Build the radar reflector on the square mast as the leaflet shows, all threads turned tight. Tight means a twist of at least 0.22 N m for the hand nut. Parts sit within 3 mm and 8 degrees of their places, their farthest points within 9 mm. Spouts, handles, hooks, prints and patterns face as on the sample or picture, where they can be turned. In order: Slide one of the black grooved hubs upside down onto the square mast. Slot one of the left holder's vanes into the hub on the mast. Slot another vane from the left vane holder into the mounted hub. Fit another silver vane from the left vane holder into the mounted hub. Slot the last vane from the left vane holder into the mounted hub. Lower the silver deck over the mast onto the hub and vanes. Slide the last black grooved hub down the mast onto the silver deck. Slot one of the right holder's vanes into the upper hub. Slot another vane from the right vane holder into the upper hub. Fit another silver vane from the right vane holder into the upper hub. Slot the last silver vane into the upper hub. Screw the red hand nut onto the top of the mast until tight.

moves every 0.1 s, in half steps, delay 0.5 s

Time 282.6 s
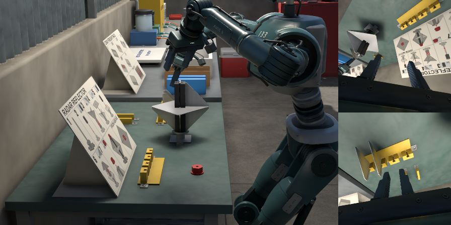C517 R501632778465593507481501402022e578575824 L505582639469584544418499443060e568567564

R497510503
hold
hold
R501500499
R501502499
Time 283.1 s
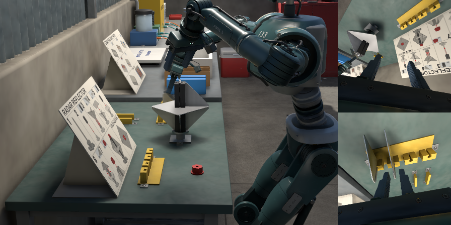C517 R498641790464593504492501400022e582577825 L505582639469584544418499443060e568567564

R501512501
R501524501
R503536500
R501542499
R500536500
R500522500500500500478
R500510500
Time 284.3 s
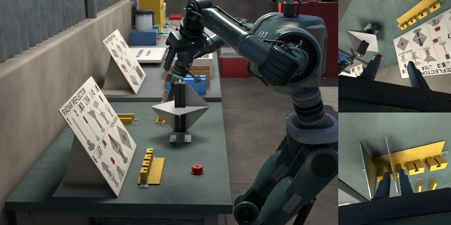C517 R499652790464593504492501400011e580580825 L505582639469584544418499443060e568567564

R500458500
R500450500
R500450494501504499500
R500458486501508499500
R497456466500516500500
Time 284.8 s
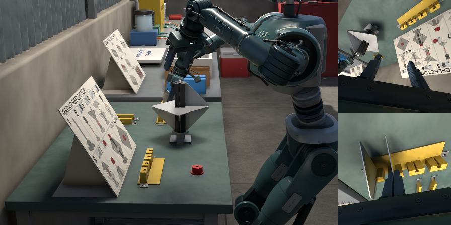C517 R498650790464593504492501400001e581579825 L505582639469584544418499443060e568567564

R494452449500526500500
R493446431500536500500e436478476 Le500500500
R492442418500544500500e419474465
R493442414500546500500e412472455
R493444411500546500500e410468443
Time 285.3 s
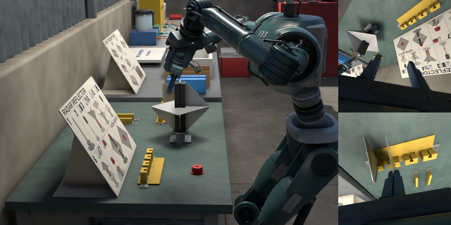C517 R499639788465593506488502401001e580576824 L505582639469584544418499443060e568567564

R493446411499548499500e410468435 Le503496500
R493446411500548500500e415472429
R493446408500548500500e418468418
R494450409500548500500e427466412
R494448407499548501500e438454407
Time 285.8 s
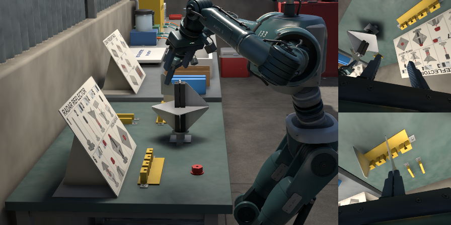C517 R497624768468593517455501411001e560570815 L505582639469584544418499443060e568567564

R497450407499548501500e452432398
R500450407500548500500e468416394
R502450405500548500500e482410388
R504452405499546501500e490426388
R509454404499546501500e496444388
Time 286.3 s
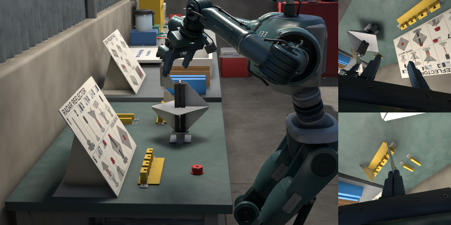C517 R495610744478593529422501438001e540561793 L505582639469584544418499443060e568566563

R517462404500542500500e502460394
R524468408500538500500e507464400
R535482419499530501500e513470419
R542494435499522501500e511482443
R542506452499516501500e506494466
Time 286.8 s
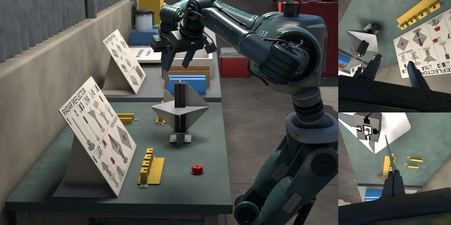C517 R496597720491593535403500476001e535541764 L505582639469584544418499443060e568566563

R534512469500512500500e501500482
R523516489500508500500e499500496
R513516501
hold
R500504503499500499500
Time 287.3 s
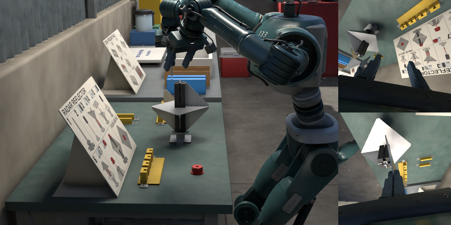C517 R504592699500593536400499504001e537535745 L505582639469584544418499443060e568566563

hold
hold
hold
R501502504
R501506507
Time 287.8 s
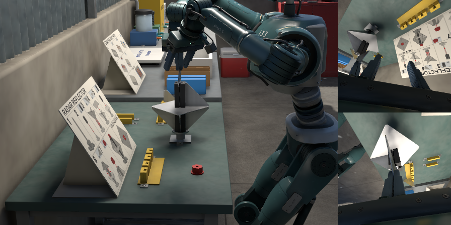C517 R508595696502593536400499509001e537535745 L505582639469584544418499443060e568566563

R501510507
R501512504
R500512503
R500510500
R500510500
